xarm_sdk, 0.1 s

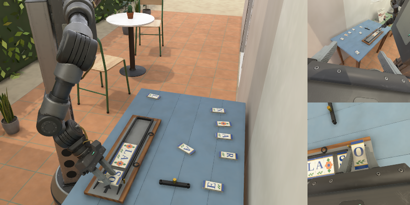R 107 -740 71, 55 -31 -77, -49 -87 -1, 34. L 339 257 496, 16 -93 -33, -98 -11 -17, 110. Camera 102 -1443 798, 19 83 -53, 97 -23 0
right.set_servo_cartesian([107.2, -740.1, 71.5, -179.6, -39.3, -29.5])
right.set_gripper_position(261)
left.set_servo_cartesian([339.5, 257.5, 495.6, -153.0, -68.3, -109.1])
left.set_gripper_position(850)

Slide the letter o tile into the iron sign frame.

right.set_servo_cartesian([85.2, -755.6, 59.4, -180.0, -39.4, -29.6])
right.set_gripper_position(153)
left.set_servo_cartesian([339.9, 257.6, 495.4, -153.0, -68.3, -108.9])
